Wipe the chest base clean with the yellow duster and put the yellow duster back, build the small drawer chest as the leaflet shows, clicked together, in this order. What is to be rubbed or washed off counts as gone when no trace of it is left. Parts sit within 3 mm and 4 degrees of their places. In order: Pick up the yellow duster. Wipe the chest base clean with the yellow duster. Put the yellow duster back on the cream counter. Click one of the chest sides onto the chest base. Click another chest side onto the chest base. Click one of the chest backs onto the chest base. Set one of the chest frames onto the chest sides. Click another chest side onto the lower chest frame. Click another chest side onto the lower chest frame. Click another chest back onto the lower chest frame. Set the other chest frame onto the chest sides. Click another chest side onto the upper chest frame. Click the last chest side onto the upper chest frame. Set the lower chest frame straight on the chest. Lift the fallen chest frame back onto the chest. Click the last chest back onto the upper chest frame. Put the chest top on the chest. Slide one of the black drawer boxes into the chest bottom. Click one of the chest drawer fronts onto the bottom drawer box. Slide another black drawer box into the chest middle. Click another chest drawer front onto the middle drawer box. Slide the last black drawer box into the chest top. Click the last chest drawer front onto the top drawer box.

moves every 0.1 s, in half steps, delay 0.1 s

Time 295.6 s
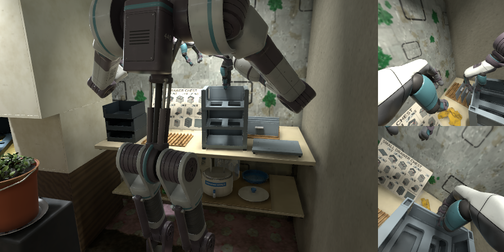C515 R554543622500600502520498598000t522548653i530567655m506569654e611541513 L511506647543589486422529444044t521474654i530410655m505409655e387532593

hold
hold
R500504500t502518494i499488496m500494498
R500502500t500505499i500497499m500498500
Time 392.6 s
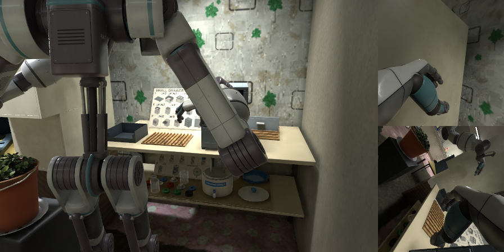C515 R496580566490585552403479515078t522506653i529606654m506603654e540570432 L362506628513561579571550450056t522480653i530404655m506404654e289538511

R385520570489504506500t500511500i500489500m500489500e449548598
R388520576491502506500t500511500i500489500m500489500e440546603
R389522579493500507500t500511500i500489500m500489500e436542604
R391520581493498507500t500510500i500489500m500490500e431534605
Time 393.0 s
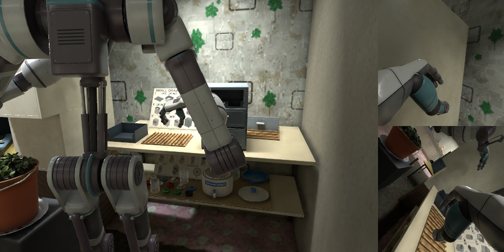C515 R472584581487588546405477518051t522519653i529593654m506589654e528580453 L362506628513561579571550450056t522480653i530404655m506404654e289538511

R393520583491498506500t500510500i500490500m500495500e429526607
R394518586488498508500t500510500i501495500m500496500e428518611
R394520586486498508500t500499500i500499500m500499500e426512610
R396518588486498508500t500508498i500493499m500495499e424506612
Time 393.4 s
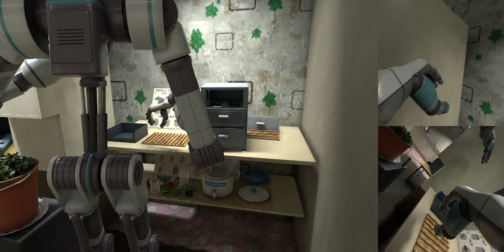C515 R450589598482591537405474519033t522530653i530584655m506583654e513584476 L362507628513561578571550450056t522480653i530404655m506404654e289538511

R397516590484498507500t500501500i500498500m500499500e453488617
R400518585482498507500t500504500e476476618
R414514579484498507500i501500500m500501500e493466611
R432516560489498506500t501513497i500492498m500496499e502468588
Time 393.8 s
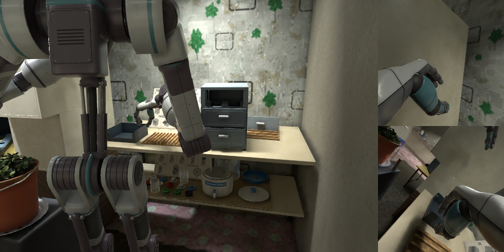C515 R429593615478594525406472520029t522532653i530581654m506582654e507580501 L362506628513561579571550450056t522480653i530404655m506404654e289537511

R453514544493498505500t500501500i500501500m500501500e512472565
R471514525495500503500e505484536
R487514514t499495502
hold
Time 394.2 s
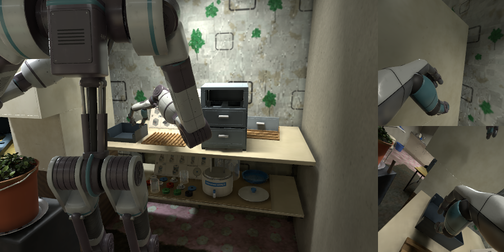C515 R422596622476595520406472521027t522534653i530582654m506582654e507576510 L362506628513560579571550450056t522480653i530404655m506404654e288537511

R500502502502500502500
hold
R500500500
hold
hold
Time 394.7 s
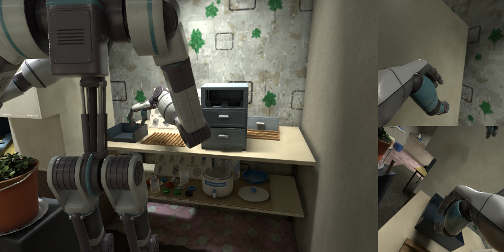C515 R422596622475595521407471521028t521534654i530582654m506582654e507576510 L362506628513560579571550450056t522480653i530404655m506404654e288537511

R502512502
R502526502
R502546502500498500500
R502558500
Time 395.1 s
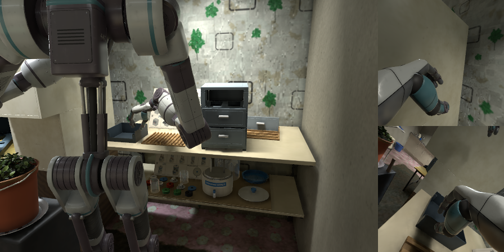C515 R422601622475595521407471520028t521534654i530582654m506582654e507576509 L362506627513560579571550450056t522480653i530404655m506404654e288537511

R500562500
R500556500
R500540500
R500526500
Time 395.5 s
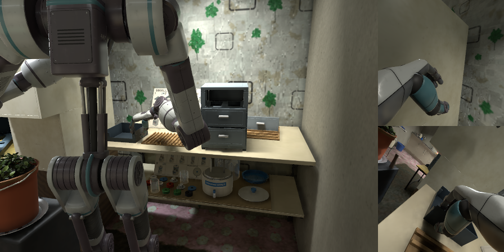C515 R422613622475595521406471520028t521534654i530582654m506582654e506577508 L362506628513560579571550450056t522480653i530404655m506404654e288537511

hold
R500504500
R500500500
hold
Rt500504499i500499500m500499500
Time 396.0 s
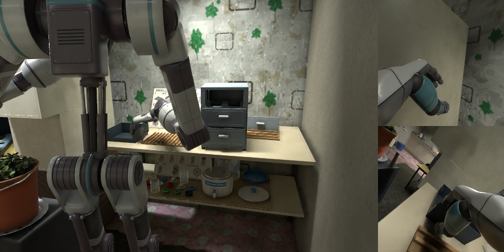C515 R422614622475595521406471520028t521534654i530582654m506582654e506577507 L362506628513560579571550450056t522480653i530404655m506404654e288537511

Rt500507499i500496500m500495500
Rt500506500
Ri500496500m500495500
Rt500503500i500496500m500495500
Rt500504500i500496500m500495500
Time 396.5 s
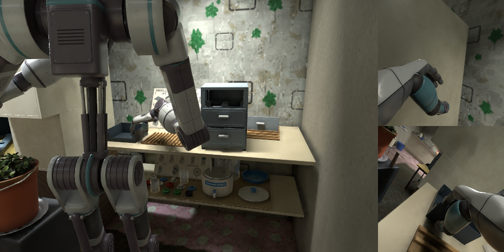C515 R422614622475595521406471520017t522540653i530578654m506577654e506577507 L362506628513560579571550450056t522480653i530404655m506404654e288537511

Rt500504500i500496500m500495500
Rt500504500i500496500m500495500
Rt500504500i500496500m500495500
Rt500504500i500495500m500495500
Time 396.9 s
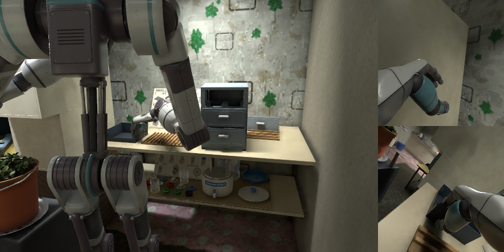C515 R422614622475595521406471520007t522544653i530573655m506571654e506577507 L362506628513560579571550450056t522480653i530404655m506404654e288537511

Rt500504500i500495500m500495500
Rt500499500i500495500m500496500
Ri500495500m500500499
Rt500509497i500496498m500497498
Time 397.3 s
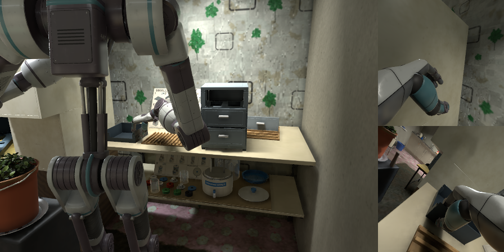C515 R422614622475595521406471520002t522545654i530568655m506567655e506577507 L362506628513560579571550450056t522480653i530404655m506404654e288537511

Rt501520493i499492496m501495497
Rt502526490i499488494m501492496
hold
Rm500491496
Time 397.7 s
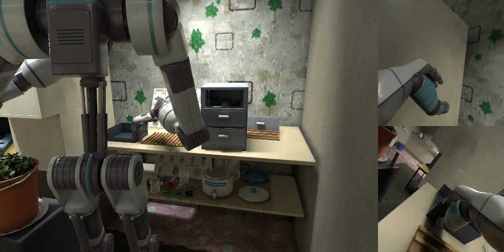C515 R422614622475595521406471520000t522549652i529567654m506567654e506577507 L362506628513560579571550450056t522480653i530404655m506404654e288537511

Rt502522492
Rt502515495i500491496m500493497
Rm501494497
R500498500
R500484500i500491497
R503470496
R509454485
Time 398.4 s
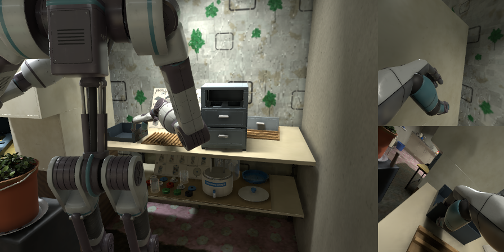C515 R422612622475595521406471520000t522549653i530567654m506567654e506577508 L362506628513560579571550450056t522480653i530404655m506404654e288537511

R520448469502500500500
R537448444t501517494i499489496m500492497e540510451
R552454418t502519493i499488495m500491496
R563458404502500502500t502522492i499486494m501490496
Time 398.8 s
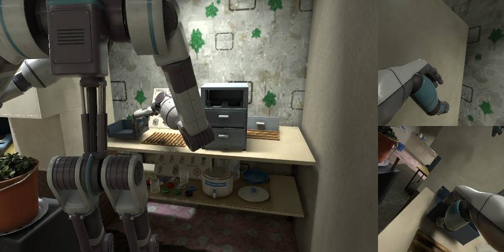C515 R427602614475594522406471520000t522549653i529567654m506568655e515579498 L362507628513560578571550450056t522480653i530404655m506404654e288537510

R570458399501500504500
R574460398501500504500m501491495
R576460400501498504500e573488404
R581460403499496506500e573480406
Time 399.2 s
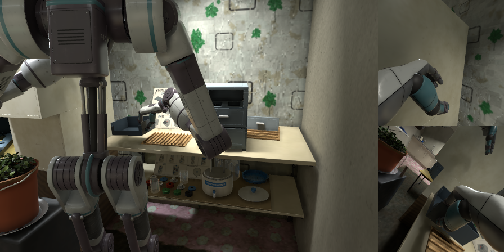C515 R442593593474594524407469520000t522549653i529567654m506567655e531578478 L362506628514560579571550450056t522480653i530404655m506404654e288537510

R585462406499494506500e576472409
R588462411499494506500
R590462413499494508500
R593460416499492508500
